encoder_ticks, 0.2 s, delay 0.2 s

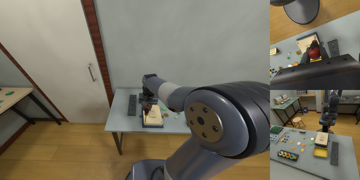R joints -13 13 97 0 70 -163, 410 81 1022, 1 -1 -100, 7 100 -1, 31. Torso joints 469. Base. Camera 25 155 1505, 77 1 -64, 2 -100 0
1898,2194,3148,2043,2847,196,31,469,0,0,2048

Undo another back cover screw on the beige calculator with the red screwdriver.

1899,2193,3150,2043,2844,179,22,469,0,0,2048
